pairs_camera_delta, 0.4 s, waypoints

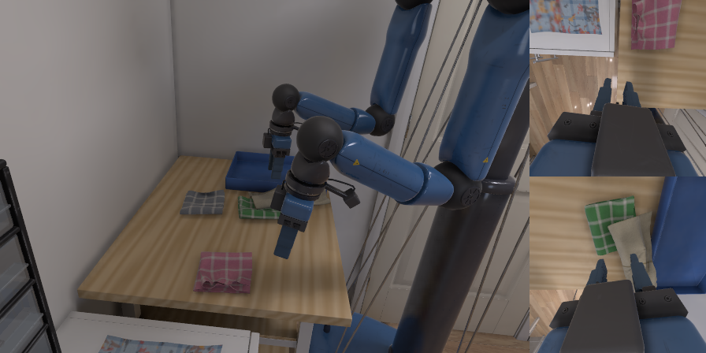R 30 -18 1050, -12 87 48, -14 -49 86, 44. L 37 132 667, -23 86 45, 22 -40 89, 24. Base. Camera 583, 6 -90 -44

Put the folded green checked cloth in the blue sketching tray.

R: position x=-30 y=+46 z=-40 rotation rx=+0.3 ry=+5.2 rz=-1.0 | L: position x=+54 y=-17 z=-21 rotation rx=-2.8 ry=+3.9 rz=+7.3 | base forward=+0 left=+0 turn_left=+0.0
